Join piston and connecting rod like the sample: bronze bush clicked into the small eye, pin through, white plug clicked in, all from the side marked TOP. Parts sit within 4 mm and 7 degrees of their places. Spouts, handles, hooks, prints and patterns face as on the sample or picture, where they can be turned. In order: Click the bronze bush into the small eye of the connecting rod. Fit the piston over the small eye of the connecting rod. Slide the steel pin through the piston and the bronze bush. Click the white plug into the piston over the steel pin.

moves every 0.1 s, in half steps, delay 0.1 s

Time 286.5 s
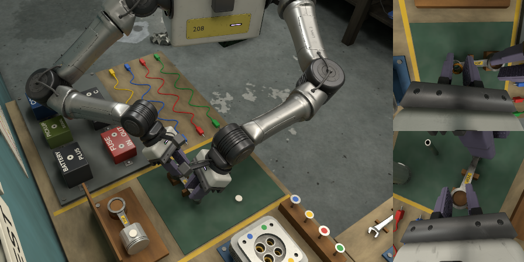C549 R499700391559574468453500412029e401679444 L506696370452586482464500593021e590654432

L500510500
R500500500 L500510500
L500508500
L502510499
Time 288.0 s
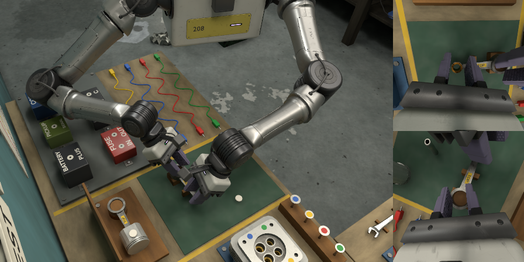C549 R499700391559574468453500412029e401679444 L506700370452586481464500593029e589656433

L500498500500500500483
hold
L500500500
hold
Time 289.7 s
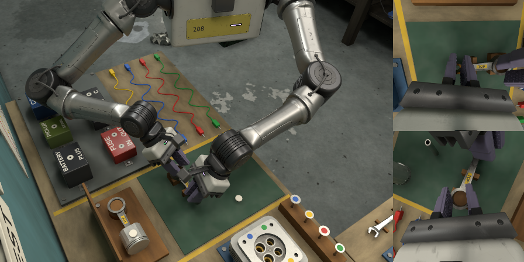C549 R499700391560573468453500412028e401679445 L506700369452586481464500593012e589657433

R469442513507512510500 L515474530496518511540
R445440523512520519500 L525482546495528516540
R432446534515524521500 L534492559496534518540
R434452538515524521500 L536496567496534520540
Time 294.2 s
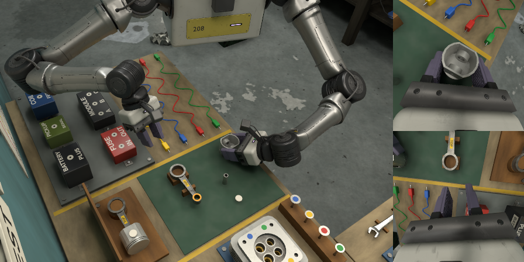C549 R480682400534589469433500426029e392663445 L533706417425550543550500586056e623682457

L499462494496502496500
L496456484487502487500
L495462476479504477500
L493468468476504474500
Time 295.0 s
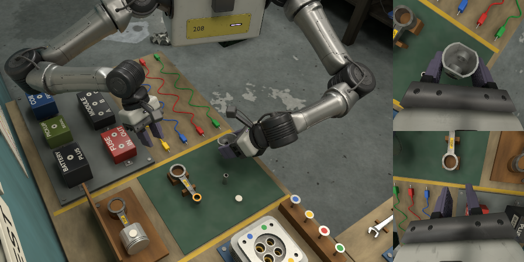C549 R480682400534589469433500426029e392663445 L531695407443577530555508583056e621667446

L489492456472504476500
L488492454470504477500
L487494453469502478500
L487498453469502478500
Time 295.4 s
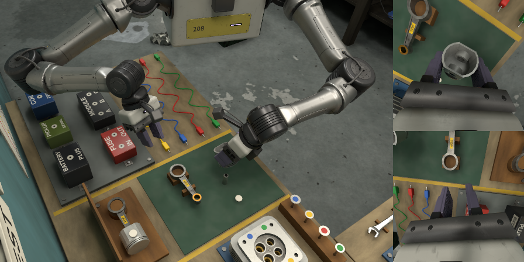C549 R480682400534589469433500426029e392663445 L529693398458590514559515579056e615658440

L486498451469504478500
L486500451469504478500
L486500451468504480500
L486502451468504480500
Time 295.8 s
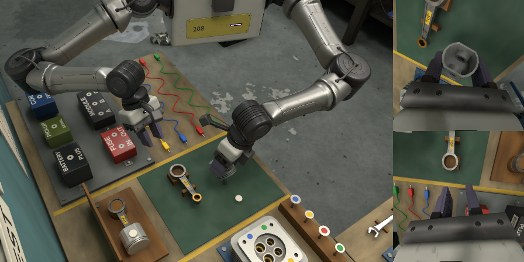C549 R480682400534589469433500426029e392663445 L526693388474596493564523573056e607651436

L486502451468504480500
L484504450467504483500
L484506450467504483500
L486508449465504484500
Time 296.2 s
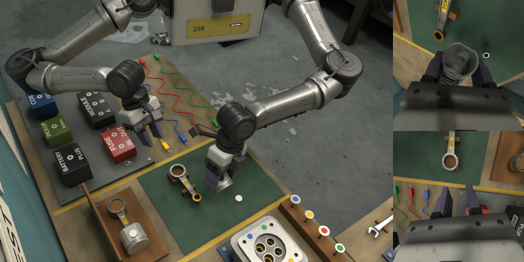C549 R480682400534589469433500426029e392663445 L523694377486595471570530565056e600647433

L484510450465504484500
L483514453465504484500
L481518454466504486500
L481530458472502489500
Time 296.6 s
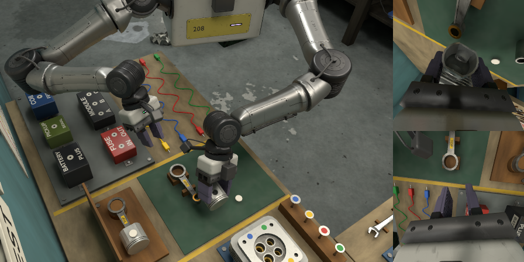C549 R480682400534589469433500426029e392663445 L519697367496586449576536554056e592646431

L480538465480502492500
L482536487
L485526505
L487516518
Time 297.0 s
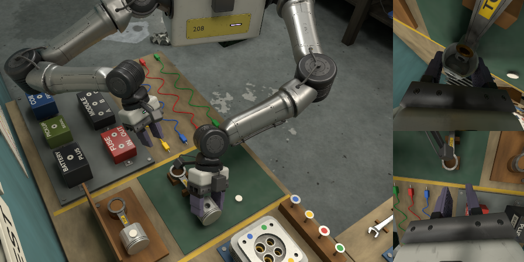C549 R480682400534589469433500426029e392663445 L515704361499579439578539549056e585650431

L488508521
L492502515
hold
hold
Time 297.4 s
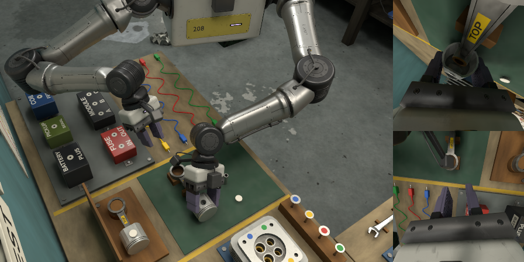C549 R480682400534589469433500426029e392663445 L513705365499579439578539549056e584651431

hold
L498500501
L497502504498500501500
L496502506
L496500506
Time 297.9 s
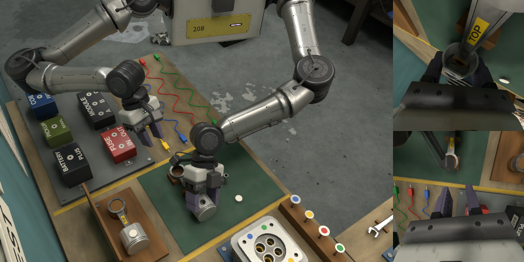C549 R480682400534589469433500426029e392663445 L513705365498579439578539549056e584651431

L496500504
L496500504
L494500510
L492500515
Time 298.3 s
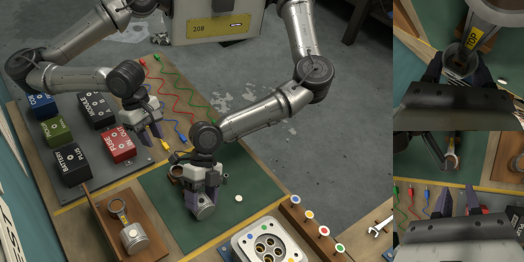C549 R480682400534589469433500426029e392663445 L512706366498579439578539549056e584651431

L490500516
L492500515
L493498513
L494500510500500500513
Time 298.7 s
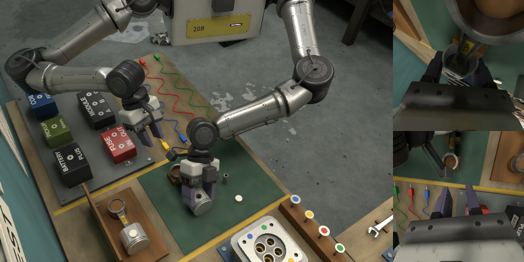C549 R480682400534589469433500426029e392663445 L510706370498579438578539548056e583651431

hold
hold
hold
hold
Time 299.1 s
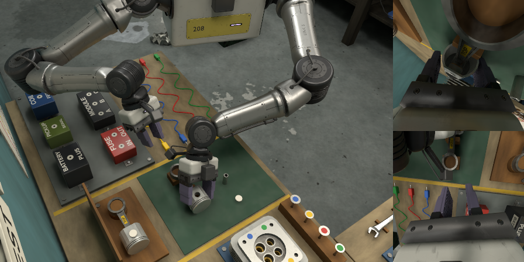C549 R480682400534589469433500426029e392663445 L509706370498579438578539548068e583651431

hold
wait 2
R484500513502506499500 L506480504
R467500523502510499500 L513460509502498499460
R461500529500512500500 L518450513504492500500
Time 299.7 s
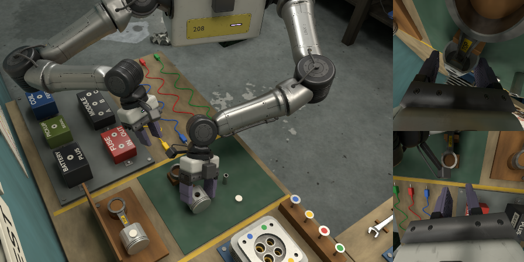C549 R478682402533589469431500428029e390662446 L511703371499579438578539549069e584651431

R464500527500510500500 L519454515510486502500
R478500518501506502500 L518470513517476507500
L517488512522468509500
R502500499500500500500 L515498512526464512500
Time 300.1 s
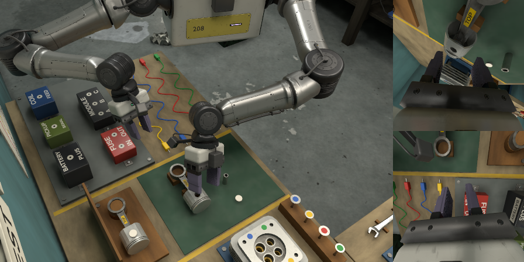C549 R472682406531589467427500432029e383654453 L514695374504584446570537562052e587645430

L514498515524464512500
R500500500 L514500515523462515500
L514502515522462516500
L514500515521462519500
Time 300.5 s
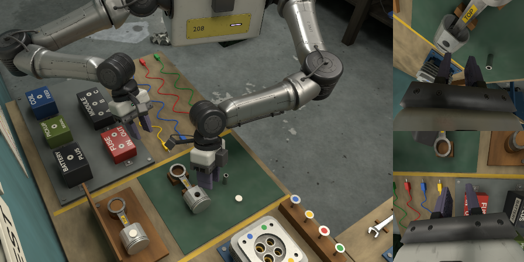C549 R472682406531589467427500432029e383654453 L517695377507593463547530583029e587647431

L514500515519464520500
L513500513518464522500
L512502514516464523500
L512500514514464524500
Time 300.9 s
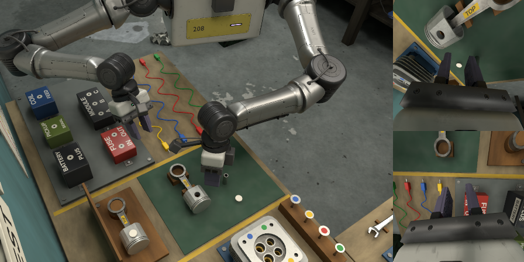C549 R472682406531589467427500432029e383654453 L520695380500597477518522596029e590651432

L512500514513464525500
L513500513509462527500
L513500512506462526500
L512500510506464526500
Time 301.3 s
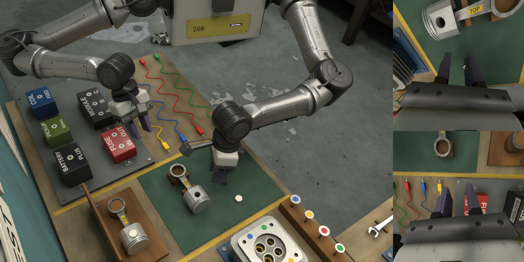C549 R472682406531589467427500432029e383654453 L523695383487598483488515598029e596656434

L510500511505464527500
L510500511501464529500
L511500508498464528500
L510500506498464528500
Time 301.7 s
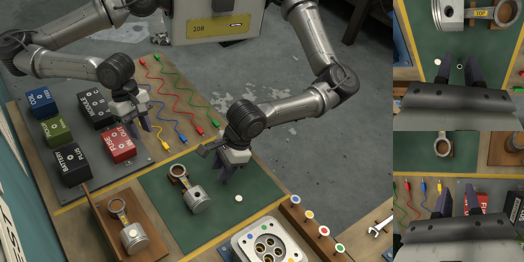C549 R472682406531589467427500432029e383654453 L525695385473594480460508592029e604662438

L507500505496464527500
L506498504494468523500
L506498504494476519500
L503498501496486511500
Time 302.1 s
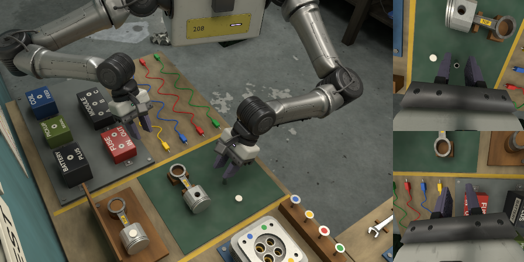C549 R472682406531589467427500432029e383654453 L527694386462587469439501579029e611669443

hold
hold
L500500500
L501504502
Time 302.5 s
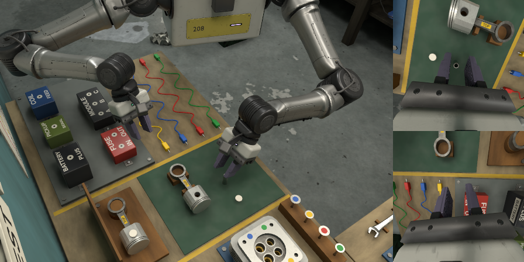C549 R472682406531589467427500432029e383654453 L527694386461586467435500576029e613671444

L500516500
L500530500
L500536500
L500534500
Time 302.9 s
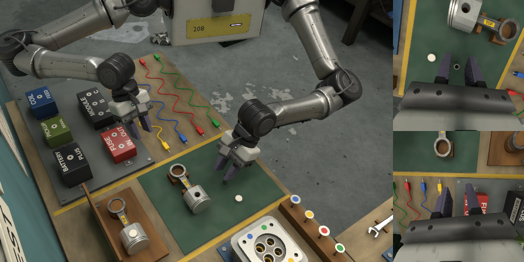C549 R472682406531589467427500432029e383654453 L527698386461586467436500576029e612672445

L500520500
hold
hold
L500500500500500500471
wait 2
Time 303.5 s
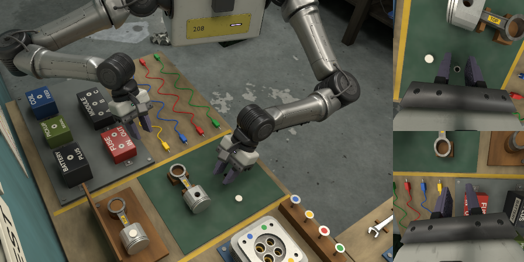C549 R472682406531589467427500432029e383654453 L527702386461586467436500577029e612675446

hold
hold
hold
hold
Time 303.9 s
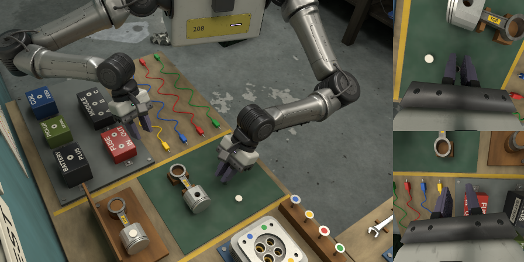C549 R472682406531589467427500432029e383654453 L527702386461586467436500577012e612675446

hold
L499498498
L496486497
L492472493500496500500
L478456482500490500500
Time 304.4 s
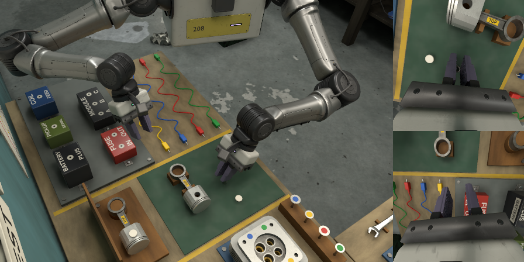C549 R472682406531589467427500432029e383654453 L526700386461586467435500576012e612674446

L461446471500484500500
L450444463500482500500
L450450463500482500500
L462462470500484500500
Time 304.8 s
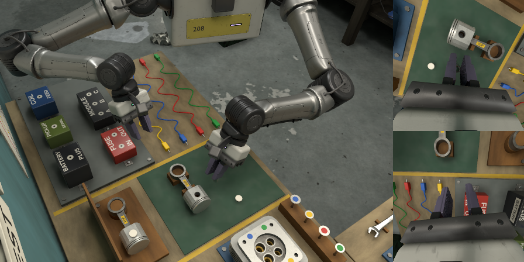C549 R472682406531589467427500432029e383654453 L518690379465586463427500569012e604668440

L475474481500490500500
L488488490
R500500500 L496496497498498501500
hold
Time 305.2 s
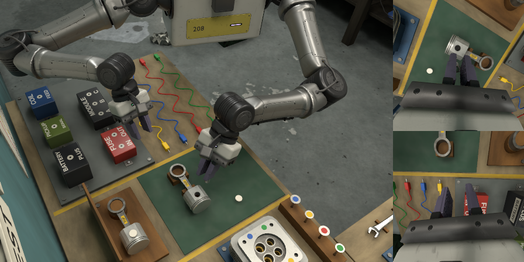C549 R472682406531589467427500432029e383654453 L513685376467586461423500564012e596664436

L500500500500500500500
hold
L500500500
L499500498
L489502488
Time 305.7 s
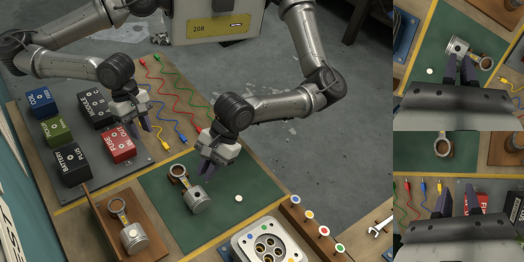C549 R472682406531589467427500432029e383654453 L513685376467586460423500564012e596664436

L478504473
L470506466
L472506467
L483508479
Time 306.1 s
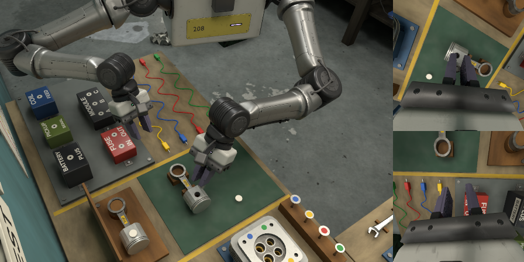C549 R472682406531589467427500432029e383654453 L510686371467586461423500564012e590663435

L493508490
L498510496
L500510500
L500508500
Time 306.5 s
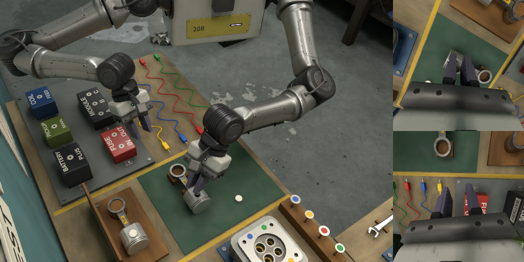C549 R472682406531589467427500432029e383654453 L507688368467586460423500564012e587663434

L500508500
L500510500
L500510500
hold
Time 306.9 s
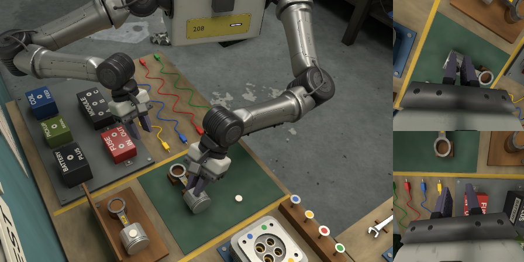C549 R472682406531589467427500432029e383654453 L507690368467586460423500564012e587664435

hold
hold
L500506500
L500512500
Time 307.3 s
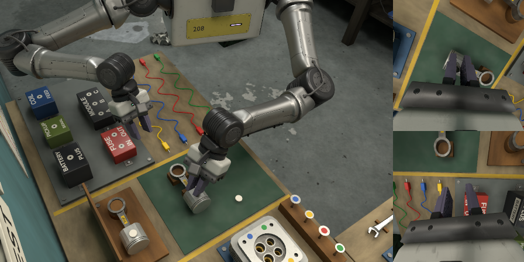C549 R472682406531589467427500432029e383654453 L507690368467586460423500564012e587664435

L500516500
L501514502
L500516500
L500516500
